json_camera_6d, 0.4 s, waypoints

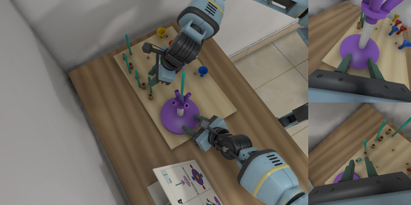R -7 -85 941, -45 34 83, 2 -92 39, 31. L 133 74 964, -51 -27 82, 72 -65 23, 50. Base. Camera 973, -6 -39 -92
{"right": {"position": [-0.007, -0.085, 0.941], "rotation": [-0.894, -0.191, -0.405, 0.022, -0.922, 0.387], "gripper": 0.031}, "left": {"position": [0.133, 0.074, 0.964], "rotation": [-0.470, -0.709, -0.526, 0.722, -0.651, 0.233], "gripper": 0.050}, "base": [0.000, 0.000, 0.000]}

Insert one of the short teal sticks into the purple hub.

{"right": {"position": [-0.019, -0.076, 0.963], "rotation": [-0.894, -0.191, -0.405, 0.021, -0.922, 0.387], "gripper": 0.031}, "left": {"position": [0.134, 0.080, 0.979], "rotation": [-0.487, -0.715, -0.501, 0.721, -0.653, 0.232], "gripper": 0.050}, "base": [0.000, 0.000, 0.000]}
